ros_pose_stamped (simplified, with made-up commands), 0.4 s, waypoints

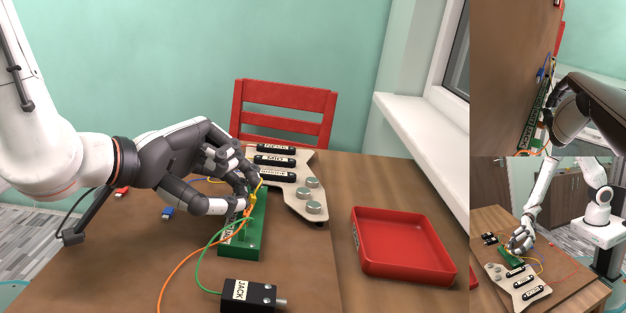R 653 -7 815, 92 6 -39, -3 100 8, 11, tips 24 55 156, 27 79 157, 5 96 166, -14 61 80, -31 59 72. Base. Camera 691 -515 1106, -12 91 -40, 99 15 6
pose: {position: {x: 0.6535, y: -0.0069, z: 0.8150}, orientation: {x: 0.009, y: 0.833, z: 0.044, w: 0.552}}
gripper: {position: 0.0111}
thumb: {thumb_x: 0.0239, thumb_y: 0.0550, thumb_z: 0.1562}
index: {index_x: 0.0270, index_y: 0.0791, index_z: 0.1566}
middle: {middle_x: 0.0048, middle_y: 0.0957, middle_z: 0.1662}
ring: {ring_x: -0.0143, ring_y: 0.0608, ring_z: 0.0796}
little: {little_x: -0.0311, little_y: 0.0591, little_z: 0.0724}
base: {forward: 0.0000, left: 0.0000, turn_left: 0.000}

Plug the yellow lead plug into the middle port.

pose: {position: {x: 0.6502, y: -0.0068, z: 0.8142}, orientation: {x: 0.009, y: 0.833, z: 0.044, w: 0.552}}
gripper: {position: 0.0000}
thumb: {thumb_x: 0.0260, thumb_y: 0.0661, thumb_z: 0.1472}
index: {index_x: 0.0289, index_y: 0.0655, index_z: 0.1488}
middle: {middle_x: 0.0052, middle_y: 0.0955, middle_z: 0.1659}
ring: {ring_x: -0.0148, ring_y: 0.0605, ring_z: 0.0796}
little: {little_x: -0.0304, little_y: 0.0589, little_z: 0.0730}
base: {forward: 0.0002, left: 0.0000, turn_left: 0.000}
